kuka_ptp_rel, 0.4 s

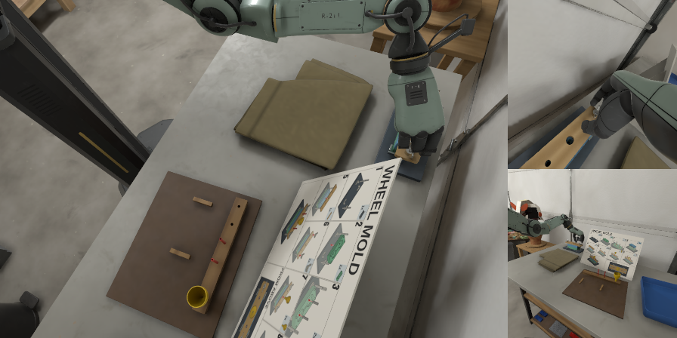R joints 47 54 46 -35 -78 82, 542 -662 105, 20 -17 -96, -56 -83 3, 23, tips 19 26 148, 20 85 150, 8 52 90, -13 48 79. Torso joints 588. Base. Camera 120 -783 714, 13 39 -91, 85 -52 -10

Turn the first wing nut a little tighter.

PTP_REL {A1 -0.05, A2 -0.13, A3 -1.31, A4 -0.21, A5 1.15, A6 0.90}
